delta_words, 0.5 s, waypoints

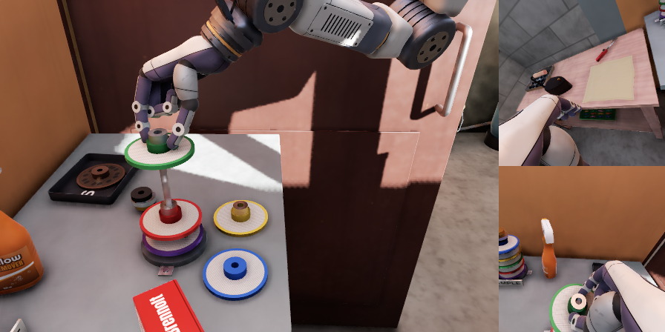R -122 221 443, -21 89 -40, -91 -3 41, 15, tips 15 26 124, 15 67 125, 7 45 62, -10 43 56, -22 42 51. L 245 194 -19, 0 100 0, 85 0 53, 96, tips 15 12 123, 21 -106 124, 4 -106 125, -13 -107 122, -28 -104 102. Base. Camera 410, -1 52 85, 100 1 0

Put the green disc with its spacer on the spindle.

R down 36 close 15t501518495i503484495m500500501r500500500l501499501 L right 0
